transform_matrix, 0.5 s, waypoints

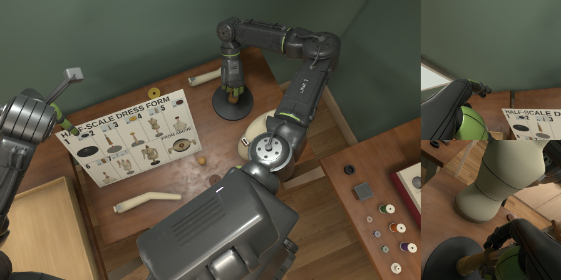R 287 -449 142, 1 1 -100, -73 68 0, 25, tips 15 26 125, 24 66 126, 6 66 126, -10 40 66, -22 39 60. L 492 8 491, 0 0 -100, -100 0 0, 96, tips 15 12 123, 23 -106 124, 6 -106 125, -10 -40 66, -21 -39 59. Base. Camera 69 -40 1109, 17 -19 -97, -79 -61 -1
right matrix: -0.685 -0.729 0.010 0.287 -0.729 0.685 0.014 -0.449 -0.017 0.002 -1.000 0.142; gripper: 0.025; thumb: 0.015 0.026 0.125; index: 0.024 0.066 0.126; middle: 0.006 0.066 0.126; ring: -0.010 0.040 0.066; little: -0.022 0.039 0.060
left matrix: 0.000 -1.000 -0.003 0.492 -1.000 0.000 0.001 0.008 -0.001 0.003 -1.000 0.491; gripper: 0.096; thumb: 0.015 0.012 0.123; index: 0.023 -0.106 0.124; middle: 0.006 -0.106 0.125; ring: -0.010 -0.040 0.066; little: -0.021 -0.039 0.059
base: 0.000 0.000 0.000

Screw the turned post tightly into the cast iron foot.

right matrix: -0.362 -0.932 -0.001 0.287 -0.932 0.362 0.008 -0.449 -0.007 0.004 -1.000 0.142; gripper: 0.004; thumb: 0.016 0.042 0.121; index: 0.023 0.057 0.124; middle: 0.006 0.058 0.123; ring: -0.010 0.040 0.063; little: -0.021 0.039 0.057
left matrix: 0.000 -1.000 -0.004 0.492 -1.000 0.000 0.002 0.008 -0.002 0.004 -1.000 0.491; little: -0.021 -0.039 0.060
